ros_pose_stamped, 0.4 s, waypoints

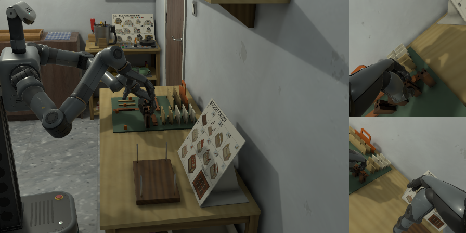R 535 -336 273, 0 0 -100, 100 0 0, 96, tips 17 -13 122, 29 106 124, 6 107 125, -18 107 121. L 640 -64 70, 1 0 -100, -99 14 -1, 20, tips 17 -30 123, 25 -66 124, 6 -66 124, -13 -40 64. Base. Camera 199 -1897 879, 28 87 -40, 95 -30 2
right_pose: {position: {x: 0.5346, y: -0.3361, z: 0.2733}, orientation: {x: -0.707, y: -0.707, z: 0.000, w: 0.000}}
right_gripper: {position: 0.0960}
right_thumb: {thumb_x: 0.0168, thumb_y: -0.0127, thumb_z: 0.1219}
right_index: {index_x: 0.0291, index_y: 0.1059, index_z: 0.1235}
right_middle: {middle_x: 0.0056, middle_y: 0.1070, middle_z: 0.1246}
right_ring: {ring_x: -0.0180, ring_y: 0.1068, ring_z: 0.1211}
left_pose: {position: {x: 0.6397, y: -0.0635, z: 0.0701}, orientation: {x: -0.657, y: 0.754, z: -0.002, w: 0.003}}
left_gripper: {position: 0.0197}
left_thumb: {thumb_x: 0.0167, thumb_y: -0.0302, thumb_z: 0.1233}
left_index: {index_x: 0.0253, index_y: -0.0663, index_z: 0.1244}
left_middle: {middle_x: 0.0056, middle_y: -0.0664, middle_z: 0.1244}
left_ring: {ring_x: -0.0132, ring_y: -0.0404, ring_z: 0.0642}
base: {forward: 0.0000, left: 0.0000, turn_left: 0.000}

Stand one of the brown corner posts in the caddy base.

right_pose: {position: {x: 0.5344, y: -0.3359, z: 0.2734}, orientation: {x: -0.707, y: -0.707, z: 0.000, w: 0.000}}
left_pose: {position: {x: 0.6392, y: -0.0629, z: 0.1127}, orientation: {x: -0.657, y: 0.754, z: -0.002, w: 0.003}}
left_gripper: {position: 0.0044}
left_thumb: {thumb_x: 0.0179, thumb_y: -0.0420, thumb_z: 0.1195}
left_index: {index_x: 0.0243, index_y: -0.0593, index_z: 0.1234}
left_middle: {middle_x: 0.0056, middle_y: -0.0594, middle_z: 0.1224}
left_ring: {ring_x: -0.0132, ring_y: -0.0404, ring_z: 0.0596}
